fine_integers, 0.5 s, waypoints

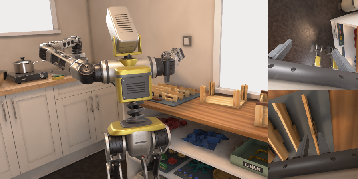R 582 -411 88, -1 0 -100, 50 -87 0, 25. L 464 275 251, 0 0 -100, 0 -100 0, 110. Base. Camera -1210 226 509, 95 -19 -25, -21 -98 -6
58223,-41086,8750,-30318,-8127,117,2476,46351,27490,25088,31407,19,1,11000,0,0,0

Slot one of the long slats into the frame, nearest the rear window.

58103,-41016,5232,-30344,-8303,-50,2476,46342,27491,25088,31407,20,0,11000,-19,2,1
